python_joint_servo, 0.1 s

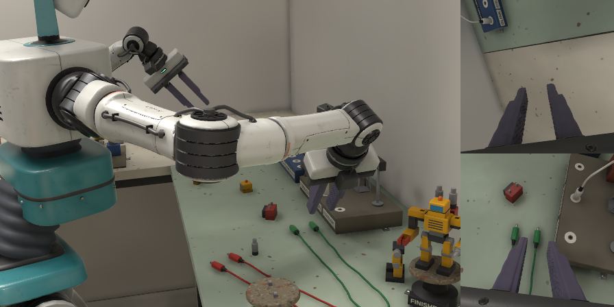R joints 43 88 -49 93 -57 71 -73, 433 -404 874, 21 56 -80, 94 -35 0, 31. L joints 52 49 -36 118 -123 87 -70, 549 209 955, 59 -22 -77, -66 41 -63, 31. Torso joints 298. Base. Camera -328 -1183 1348, 54 78 -31, 81 -59 -5
right.servo_j([0.752, 1.529, -0.850, 1.615, -1.000, 1.235, -1.272])
right.gripper.move(0.031)
left.servo_j([0.909, 0.848, -0.629, 2.061, -2.150, 1.518, -1.229])
left.gripper.move(0.031)
torso.move(0.298)
base.move(0.000, 0.000, 0.000)

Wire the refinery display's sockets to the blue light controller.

right.servo_j([0.749, 1.528, -0.852, 1.619, -1.002, 1.227, -1.269])
